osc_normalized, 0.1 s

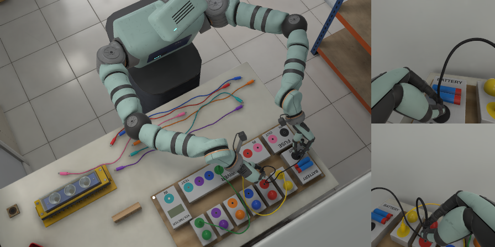R 766 15 988, 0 63 -78, 100 0 0, 2, tips 12 28 105, 14 48 106, 6 37 56. L 764 191 911, 40 -46 -79, -76 -65 -1, 1, tips 12 -29 104, 14 -48 106, 6 -38 54. Base. Camera 944 -352 2180, -34 18 -92, 50 87 -1

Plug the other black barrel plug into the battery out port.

[0.000, 0.000, 0.000, 0.000, 0.000, 0.000, 1.00, 0.000, 0.000, 0.000, 0.000, 0.000, 0.000, 0.000, 0.000, 0.000, 0.002, 0.000, -0.004, 0.000, 0.000, 0.000, 1.00, 0.006, -0.019, -0.007, 0.005, 0.020, -0.007, 0.000, 0.000, 0.000, 0.000, 0.000, 0.000]
